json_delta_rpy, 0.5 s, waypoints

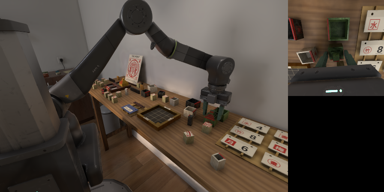R -94 -643 47, 0 0 -100, -93 -38 0, 54. Base. Camera -484 -179 396, 86 -31 -41, -36 -93 -6

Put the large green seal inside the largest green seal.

{"arm": {"position": {"x": -0.3, "y": -2.8, "z": 39.3}, "rotation": {"roll": 0.2, "pitch": 0.1, "yaw": -2.8}, "grip": 0.34}, "base": {"forward": 0.2, "left": 0.2, "turn_left": 0.0}}
